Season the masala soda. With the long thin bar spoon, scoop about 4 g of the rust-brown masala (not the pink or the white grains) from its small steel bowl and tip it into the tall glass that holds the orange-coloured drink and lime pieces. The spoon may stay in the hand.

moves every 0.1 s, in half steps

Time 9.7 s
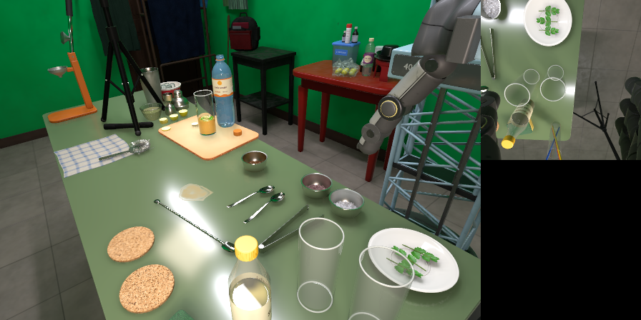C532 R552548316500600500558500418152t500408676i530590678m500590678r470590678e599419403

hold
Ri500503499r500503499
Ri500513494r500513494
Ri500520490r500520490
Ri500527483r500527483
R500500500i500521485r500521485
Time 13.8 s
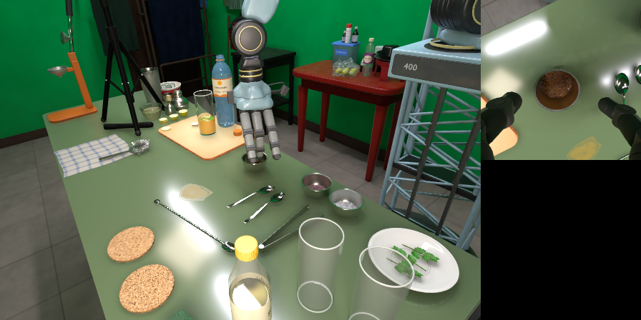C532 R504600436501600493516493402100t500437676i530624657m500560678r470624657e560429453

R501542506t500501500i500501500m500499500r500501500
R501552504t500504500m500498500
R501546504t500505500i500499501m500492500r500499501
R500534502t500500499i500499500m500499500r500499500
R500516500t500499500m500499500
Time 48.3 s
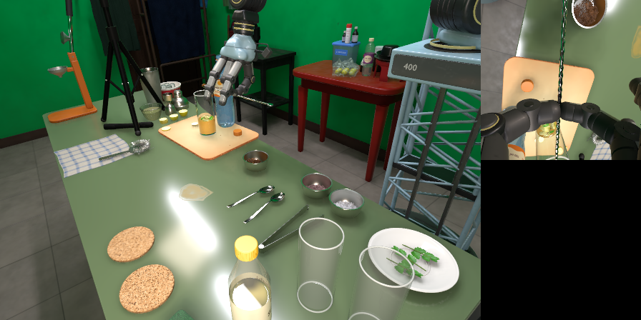C532 R492576475481597486439478424000t500488658i530595676m500507661r470595676e573419455

hold
R497490494495506495500
R492480489488512488500
R481466483476518477500
R469458480465526469500
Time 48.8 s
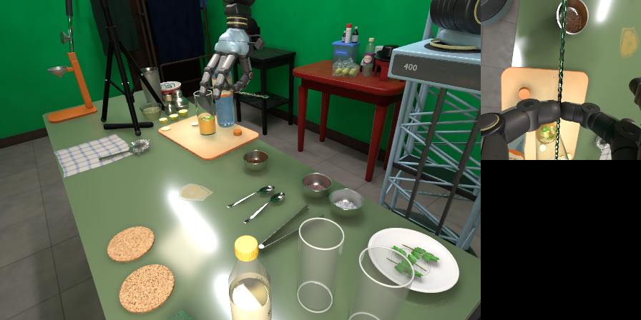C532 R490571472490597477430476433000t500488658i530595676m500507661r470595676e571420455

R459450484458532464500
R454450489456534464500
R449450497455538470500
R444454506454542474500
R443458514452542479500
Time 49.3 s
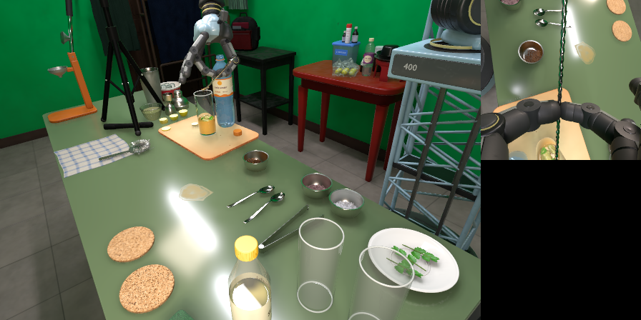C532 R477558470501582443407480470000t500488658i530595676m500507661r470595676e559430464

R446464518455540482500
R460474516466532487500e472534546
R475482512477522491500
R490484499487510496500
R505482489496500499500
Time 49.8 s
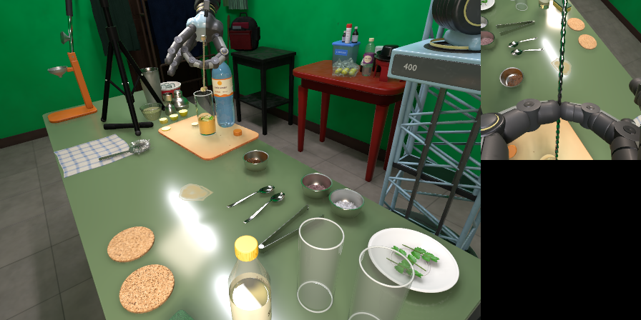C532 R470552472495568427401485493000t500488658i530595676m500507661r470595676e554436474

R530478469498486500500
R558478451498472500500
R589490443498454498500
R606504438498440498500
R609520444498432498500e495500466
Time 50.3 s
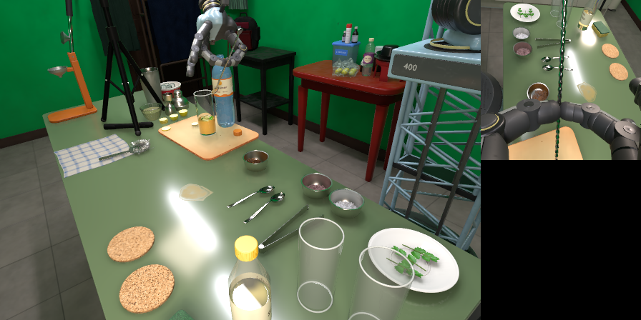C532 R489549459520567429410484459000t500488658i530595676m500507661r470595676e558432470

R601530457499430496500
R587540471499430496500
R576546479499430496500
R567548486499428494500
R561548487499428496500
